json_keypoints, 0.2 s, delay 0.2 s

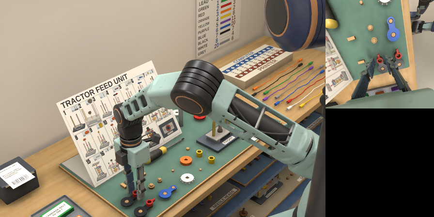R 466 339 847, -1 0 -100, -92 -40 1, 35. Base. Camera -520 593 1748, 81 -29 -52, -36 -93 -4
{"arm": {"points": [466.5, 339.1, 966.8, 490.7, 350.3, 846.6, 440.4, 328.3, 847.0]}, "base": [0.0, 0.0, 0.000]}

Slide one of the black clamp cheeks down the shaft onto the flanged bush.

{"arm": {"points": [466.3, 339.2, 967.0, 474.6, 343.4, 846.9, 456.3, 335.4, 847.0]}}
